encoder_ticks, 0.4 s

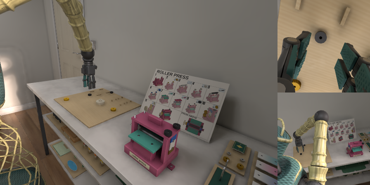R joints 125 -7 48 100 -50 -47 44, 611 216 94, -1 -1 -100, 55 -84 1, 52. Torso joints 617. Base. Camera 634 -856 442, 30 89 -35, 95 -29 7
3474,1964,2593,3186,1477,1513,2544,52,617,0,0,2048

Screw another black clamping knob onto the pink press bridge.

3457,1945,2585,3177,1468,1532,2547,52,617,0,0,2048
